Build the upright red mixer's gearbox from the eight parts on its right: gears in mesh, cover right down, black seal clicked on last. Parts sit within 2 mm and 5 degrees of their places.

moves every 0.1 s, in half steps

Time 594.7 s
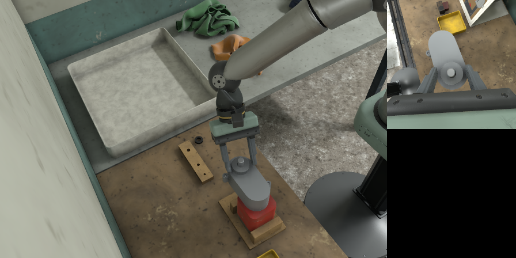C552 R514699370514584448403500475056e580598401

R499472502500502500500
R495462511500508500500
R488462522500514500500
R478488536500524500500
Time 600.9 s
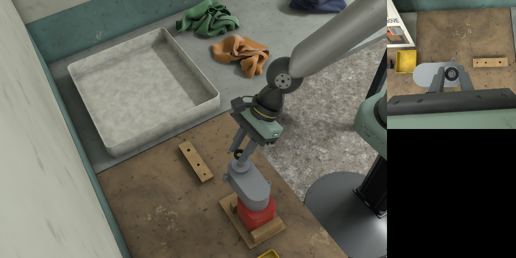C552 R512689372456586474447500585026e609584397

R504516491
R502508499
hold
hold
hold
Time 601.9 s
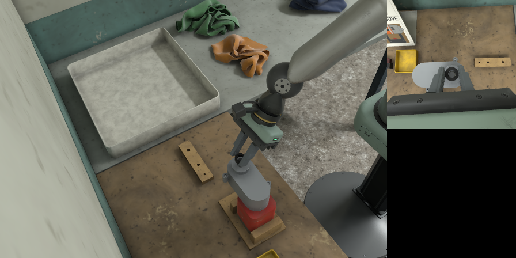C552 R512692370457586473447500585026e608585396

R500510500
R500510500
R500512500
R500518500
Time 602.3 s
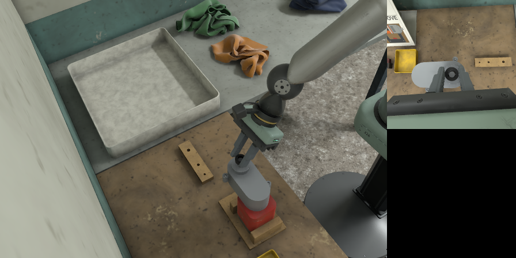C552 R512693371456586473447500585026e607585396

R498520499
R498510499
R500508500
R500512500
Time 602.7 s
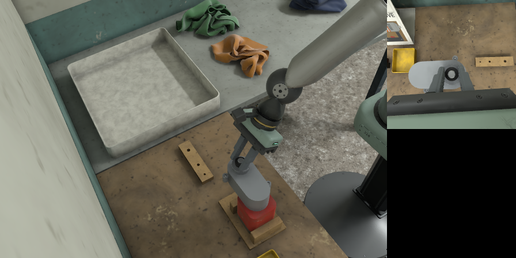C552 R512696370457586473447500585026e605586395

R500512500
hold
R500506500
hold
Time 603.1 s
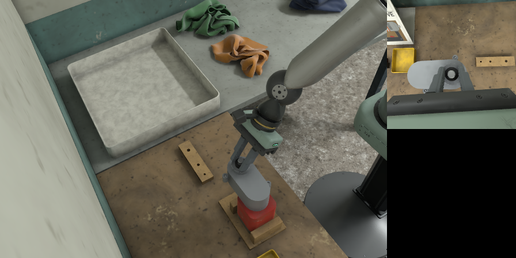C552 R512697371457586473447500585026e604586396

hold
R500500500500500500500
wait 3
R500500500500500500516
hold
hold
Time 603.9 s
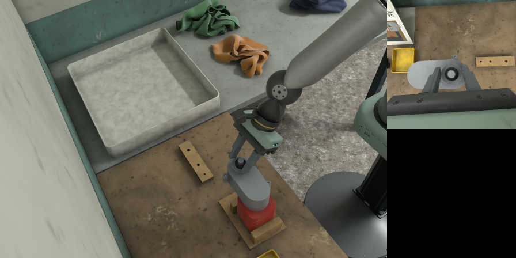C552 R512697371457586473447500585042e604586396

hold
hold
R500490500
R500476500
R504450501
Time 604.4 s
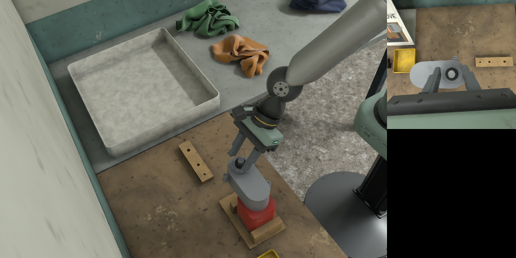C552 R513693371457586473447500585042e606586396

R509426504
R519416513
R528420520501500498527
R524440517
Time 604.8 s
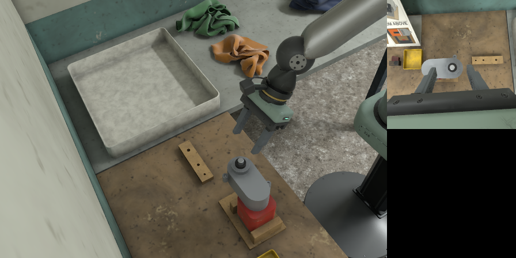C552 R517676374457586473447500585069e618581404

R516464510
R507484504
hold
hold
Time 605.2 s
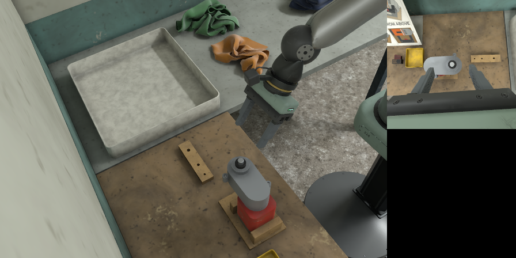C552 R519672375457586473447500585069e622580409

hold
hold
hold
hold
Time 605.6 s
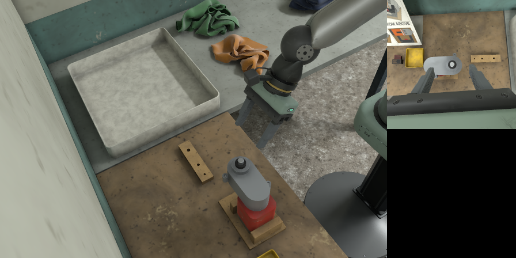C552 R519672375457586473447500585069e622580409

hold
hold
hold
hold
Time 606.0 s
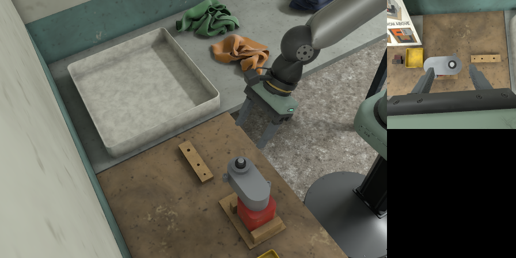C552 R519672375457586473447500585069e622580409

done
